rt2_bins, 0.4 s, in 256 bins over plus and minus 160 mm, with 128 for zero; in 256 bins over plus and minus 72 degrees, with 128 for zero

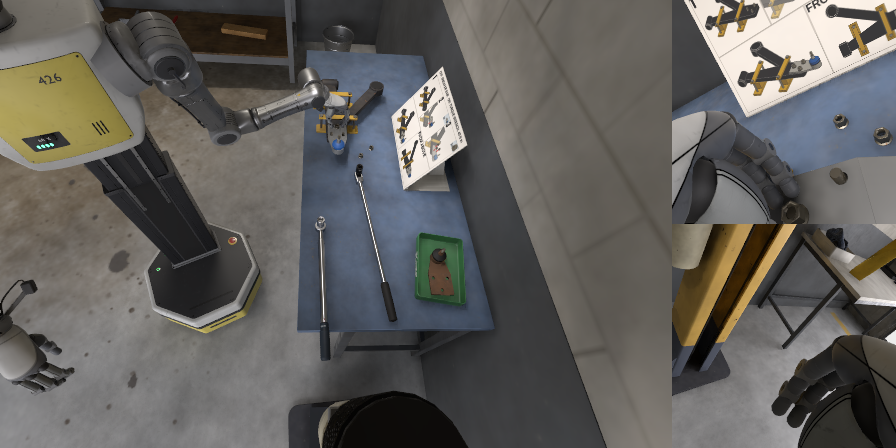R 485 -227 193, 0 0 -100, 99 17 0, 43, tips 14 21 134, 25 81 135, 7 80 136, -11 81 131. L -44 764 94, 2 0 -100, -9 -100 0, 26, tips 15 -31 134, 26 -74 135, 7 -74 135, -11 -44 71. Base. Camera 826 249 1025, -42 28 -87, 45 89 7

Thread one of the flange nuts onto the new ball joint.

0 129 128 128 128 128 128 149 128 128 128 128 128 128 128 128 128 128 128 128 129 128 128 128 128 214 237 129 125 127 128 131 128 128 131 127 128 128 127 128 128 128
